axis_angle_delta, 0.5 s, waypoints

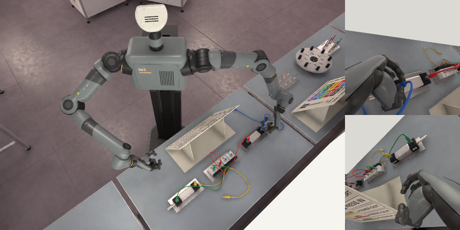R 424 3 146, -73 63 -27, 60 40 -69, 12, tips 17 27 108, 26 66 109, 6 44 75, -13 40 66. L 184 610 73, 23 -84 -49, -82 -44 37, 0, tips 13 -36 107, 25 -55 110, 6 -45 63, -14 -43 56. Base. Camera 893 156 1314, -53 -7 -84, -6 100 -4

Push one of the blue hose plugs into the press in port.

right position: 0.0 0.0 0.0; rotation: 0.65 0.25 0.72 0.2; gripper: 1.2; thumb: 0.0 0.0 0.0; index: 0.0 0.0 0.0; middle: 0.0 0.0 0.0; ring: 0.0 0.0 0.0
left position: 0.0 0.0 0.0; rotation: 0.92 -0.36 -0.14 0.1; gripper: 1.4; thumb: 0.2 1.3 0.0; index: 0.1 -1.1 -0.1; middle: 0.0 0.1 0.6; ring: 0.0 0.1 0.5
base: 0.0 0.0 0.0
